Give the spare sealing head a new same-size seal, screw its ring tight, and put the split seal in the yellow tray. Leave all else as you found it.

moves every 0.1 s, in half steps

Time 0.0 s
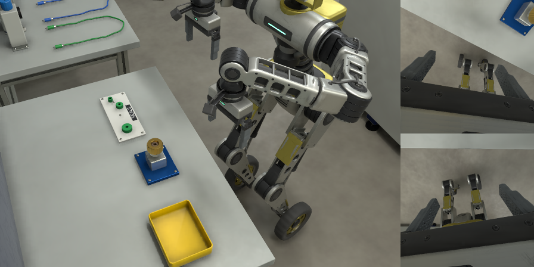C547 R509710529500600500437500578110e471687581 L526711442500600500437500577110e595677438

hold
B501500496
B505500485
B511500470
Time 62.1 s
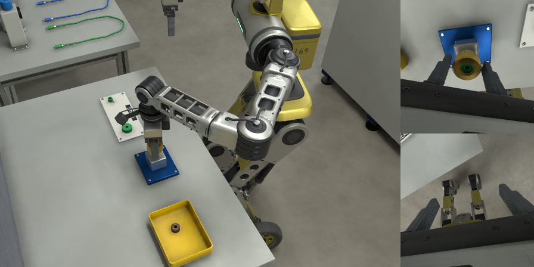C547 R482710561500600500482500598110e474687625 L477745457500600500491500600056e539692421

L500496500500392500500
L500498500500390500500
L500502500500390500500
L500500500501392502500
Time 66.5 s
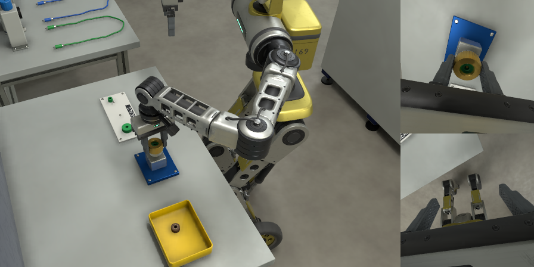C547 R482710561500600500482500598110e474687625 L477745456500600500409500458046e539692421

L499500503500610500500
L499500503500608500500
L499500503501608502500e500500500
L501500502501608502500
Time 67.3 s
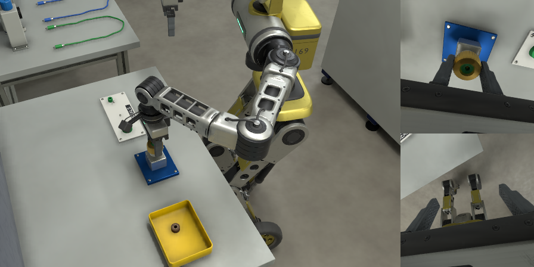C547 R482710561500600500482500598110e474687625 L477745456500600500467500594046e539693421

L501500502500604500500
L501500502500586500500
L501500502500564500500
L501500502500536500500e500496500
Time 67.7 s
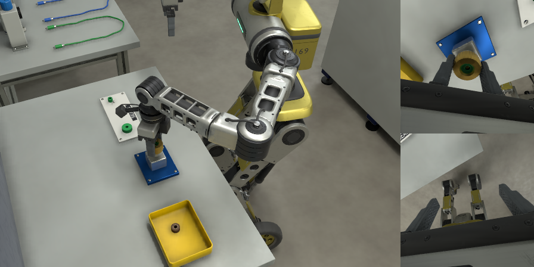C547 R482710561500600500482500598110e474687625 L477745457500600500527500596046e539693421

hold
hold
hold
L500500500500474500510
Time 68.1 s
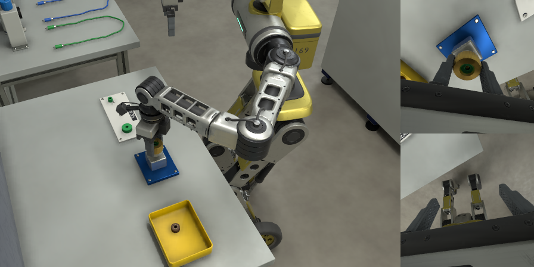C547 R482710561500600500482500598110e474687625 L477745457500600500537500593046e539693421

L500500500500446500500
L500500500500420500500
L500500500500402500500
L500500500500394500500
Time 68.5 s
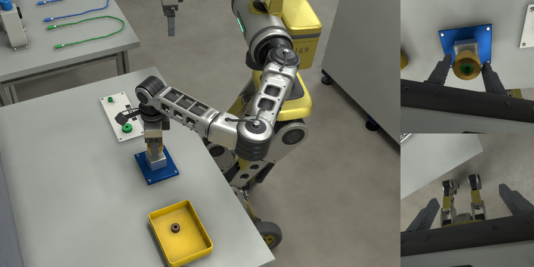C547 R482710561500600500482500598110e474687625 L477745457500600500491500600056e539693421

L500500500500392500500e500496500
L500500500501392502500
L500500500501392502500
L502500499500392500500
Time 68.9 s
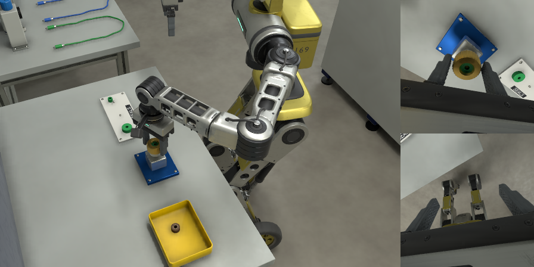C547 R482710561500600500482500598110e474686625 L477745457500600500415500552056e539693421

L500500500500390500500e498496501
L500500500500392500500
L500500500500392500500
L500500500500392500500
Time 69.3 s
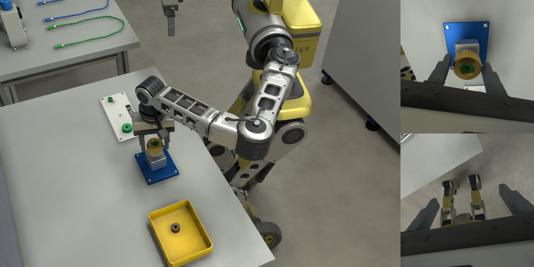C547 R482710561500600500482500598110e474686625 L477745457500600500404500472056e539693421

L500500500500392500500e503492501
L500500500500392500500
L500498500501392502500
L500498500501392502500
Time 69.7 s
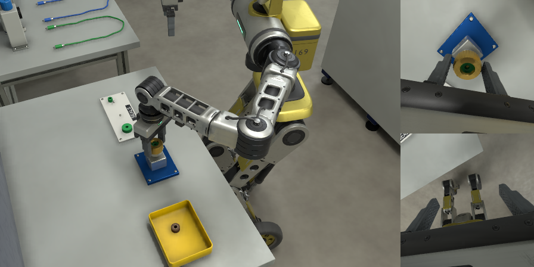C547 R482710561500600500482500598110e474687625 L477745457500600500456500410056e539692421

L500502500500392500500
L500502500500392500500
L500500500500392500500
L500500500500390500500e500490500
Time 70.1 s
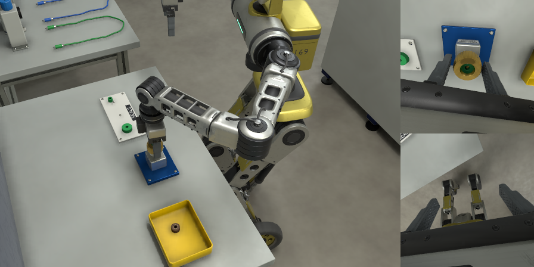C547 R482710561500600500482500598110e474687625 L477745457500600500527500404056e540692421

L500500500500390500500
L500500500500392500500
L500500500500392500500
L500500500500392500500
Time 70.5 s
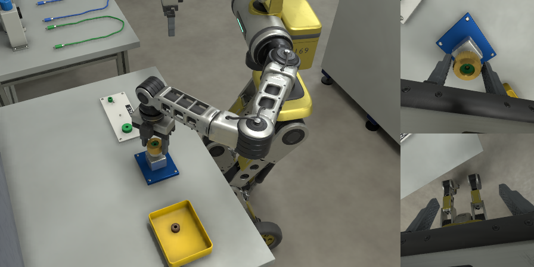C547 R482710561500600500482500598110e474687625 L477745456500600500594500465056e539691421

L500500500500392500500
L500500500500392500500
L500500500502396499500e498496501
L500500500502414499500
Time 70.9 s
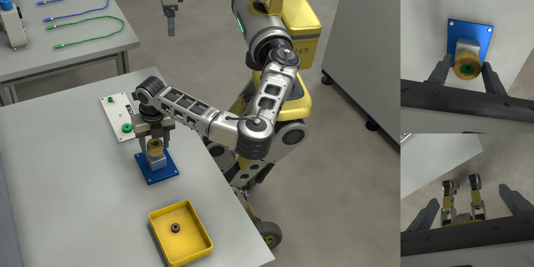C547 R482710561500600500482500598110e474687625 L477745457500600500593500536056e539691421

L500500500500440500479
L500500500500490500500
L500500500500540500500
L500500500500576500500
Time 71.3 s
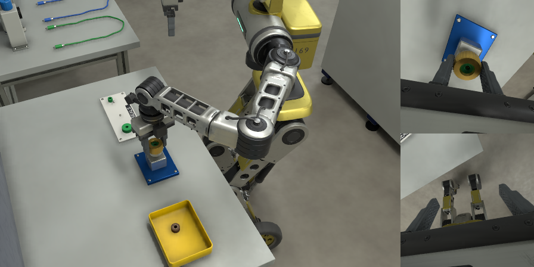C547 R482710561500600500482500598110e474687625 L477745457500600500581500559046e539692421

L500500500500598500500e498498501
L500500500500608500500
L500500500500608500500
L500500500500608500500
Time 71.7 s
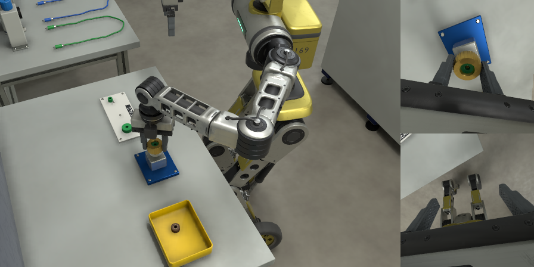C547 R482710561500600500482500598110e474687625 L477745457500600500598500479046e539692421

L500500500500608500500e498498501
L500500500500608500500
L500500500500610500500
L500500500500610500500
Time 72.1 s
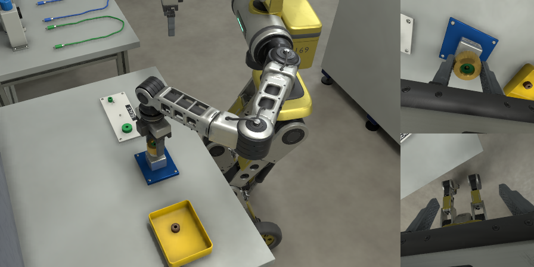C547 R482710561500600500482500598110e474687625 L477745457500600500559500419046e539692421

L500500500500608500500
L500500500500608500500e498498501
L500500500500608500500
L500500500500608500500
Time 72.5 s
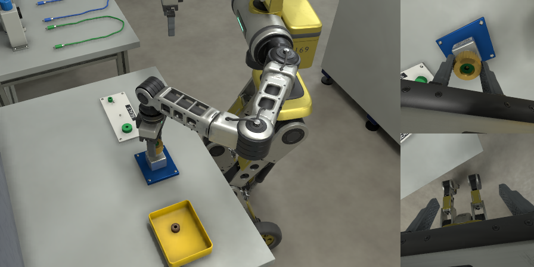C547 R482710561500600500482500598110e474686625 L477745456500600500470500405046e539692421

L498500501500608500500
L498500501500608500500e498498501
L500500500500608500500
L500500500500608500500
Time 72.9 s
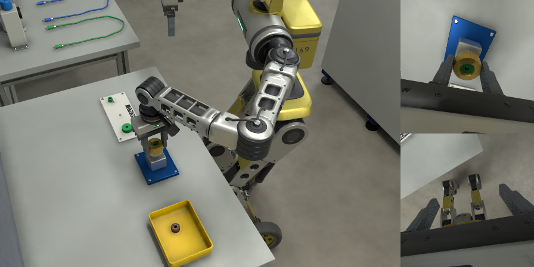C547 R482710561500600500482500598110e474686625 L477745456500600500409500458046e539692421

L501500502500610500500
L501500502500610500500e498498501
L501500502500608500500
L501500502500608500500
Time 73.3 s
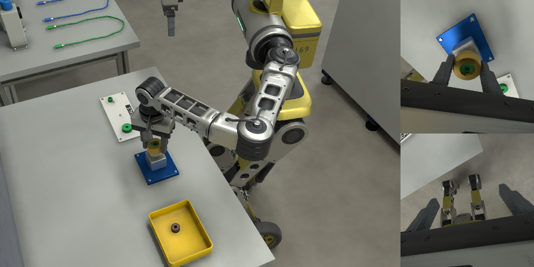C547 R482710561500600500482500598110e474686625 L477746456500600500404500530046e539693421

L501500502500606500500
L501500502500598500500
Re501500502 L501500502500588500500e500496500
L501500502500578500500
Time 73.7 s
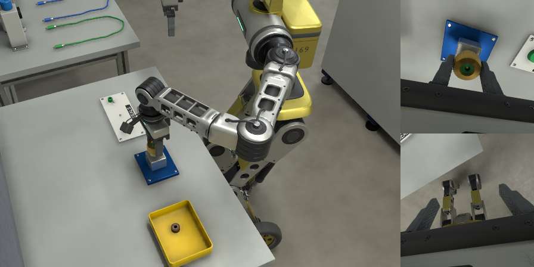C547 R482710561500600500482500598110e474686625 L477746456500600500451500587046e539693421

L500500500500568500500
L498500501500548500500
L500500500500530500500
L500500500500488500500
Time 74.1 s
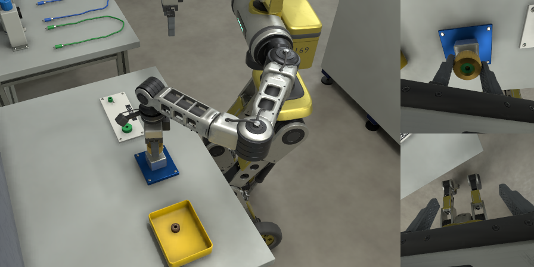C547 R482710561500600500482500598110e474686625 L477746456500600500491500600046e539693421

hold
hold
hold
hold
L500500500500512500500
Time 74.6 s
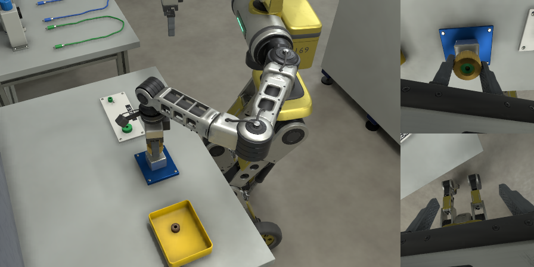C547 R482710561500600500482500598110e474686625 L477746456500600500485500599046e539693421

L500500500500526500500
L500500500500526500500
L501500502500514500515
hold
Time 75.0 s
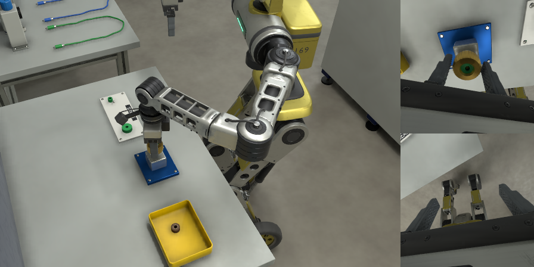C547 R482710561500600500482500598110e474686625 L477746457500600500496500600061e539693421

hold
hold
L499496498500502500519
L502480499
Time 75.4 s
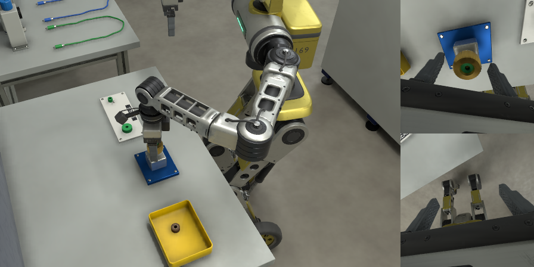C547 R482710561500600500482500598110e474686625 L477745456500600500497500600080e539693421

L503458501
L509430504
L520412511
L548420523
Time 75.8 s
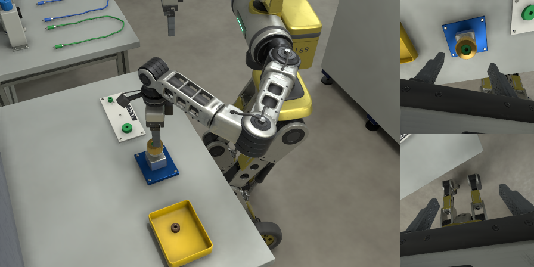C547 R482710561500600500482500598110e474686625 L479731458500600500498500600080e540689421

L569440532e531476494
L563462529
L544476521
L522490510
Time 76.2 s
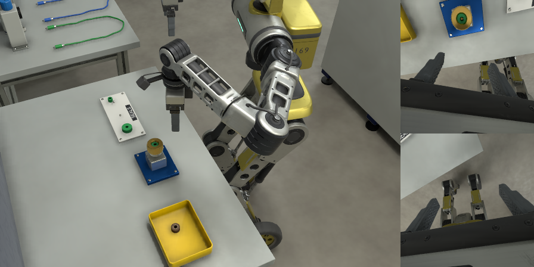C547 R482710561500600500482500598110e474686625 L492721464500600500498500600080e546686419

L506498503
hold
hold
hold
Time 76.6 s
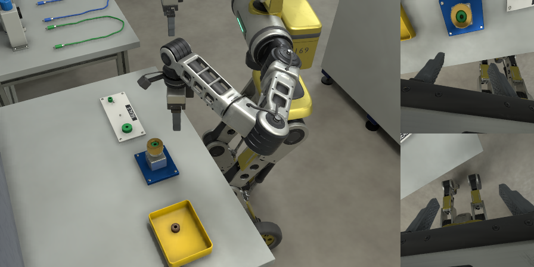C547 R482710561500600500482500598110e474686625 L493721464500600500497500600080e546686419

hold
hold
hold
hold
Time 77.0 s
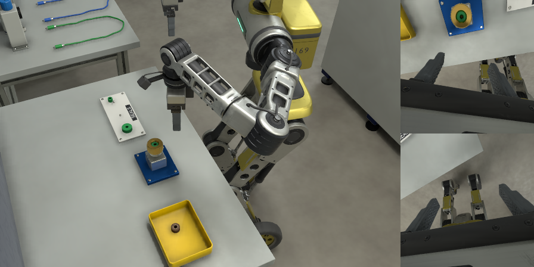C547 R482710561500600500482500598110e474686625 L493721464500600500498500600080e546686419

done
